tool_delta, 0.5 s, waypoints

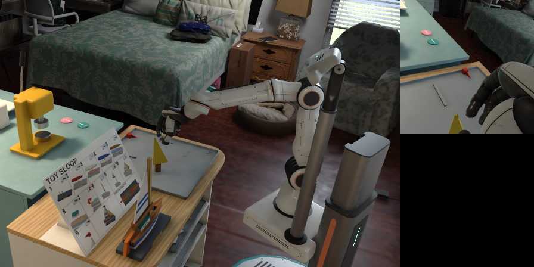R -93 895 1552, -33 94 -8, -33 -4 94, 11, tips 24 44 155, 25 90 157, 9 62 106, -14 57 94, -30 55 85. Base. Camera 1070, 4 48 88, 100 -9 0

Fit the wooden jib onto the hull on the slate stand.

R505510514510497483499t500500500i500499500m499500500l500500500 B500500500
